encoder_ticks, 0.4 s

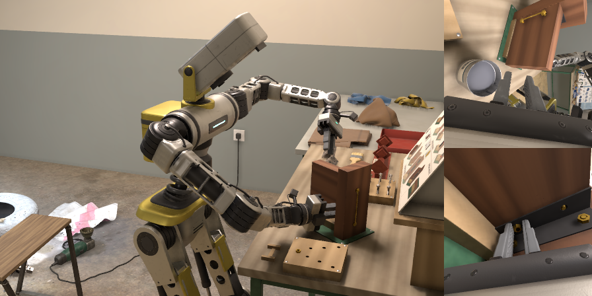R joints 61 6 -111 86 -49 -46 -137, 453 181 890, 66 75 -6, 22 -11 97, 17. L joints 98 102 -104 97 138 -78 -24, 336 405 1007, 21 -74 -64, -29 -67 68, 24. Torso joints 426. Base. Camera 880 -1400 1667, -45 83 -33, 88 47 0
2741,2117,782,3024,1491,1526,493,17,3165,3207,867,3153,3620,1163,1772,24,426,0,0,2048

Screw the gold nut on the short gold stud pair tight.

2731,2138,826,3044,1553,1585,566,8,3166,3207,867,3154,3620,1163,1772,24,426,0,0,2048
